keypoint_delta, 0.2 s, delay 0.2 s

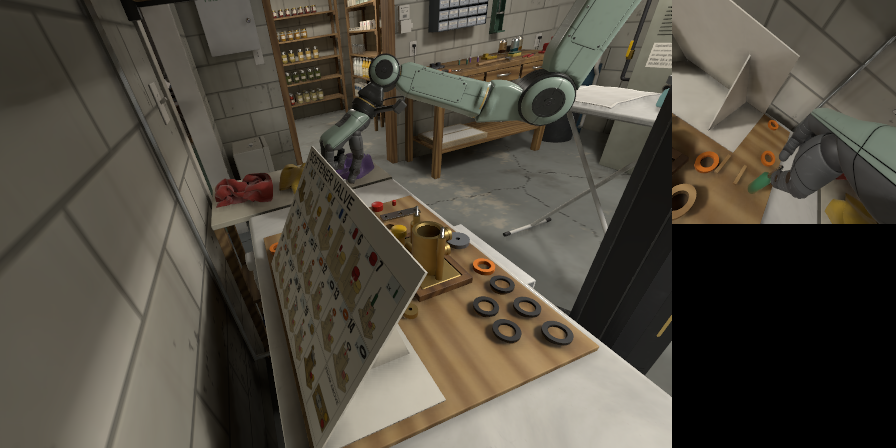R -23 329 710, -5 100 -4, -95 -6 -32, 8, tips 19 37 149, 21 75 150, 8 53 89, -13 48 80. Base. Camera 476, -7 55 83, 99 13 0

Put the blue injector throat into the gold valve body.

R539496469497499500505500503t500500500i500500500m500500500r500500500 B500500500
